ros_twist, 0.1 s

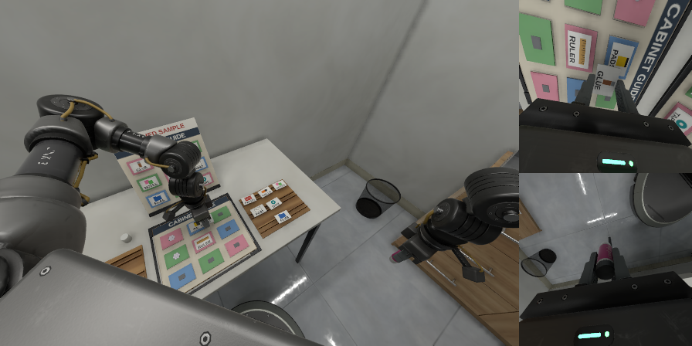R 410 -330 104, 0 0 -100, -71 71 0, 25. L 372 304 52, 1 0 -100, 69 72 1, 37. Base. Head 16 47. Camera 127 22 640, 66 19 -73, 28 -96 0

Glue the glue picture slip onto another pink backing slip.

right_twist: {linear: {x: 0.000, y: 0.000, z: 0.000}, angular: {x: 0.00, y: 0.00, z: 0.00}}
right_gripper: {position: 0.000}
left_twist: {linear: {x: -0.146, y: 0.178, z: -0.001}, angular: {x: -0.01, y: -0.01, z: 0.04}}
left_gripper: {position: 0.033}
cmd_vel: {linear: {x: 0.000, y: 0.000}, angular: {z: 0.00}}
head: {pan: 0.00, tilt: 0.00}
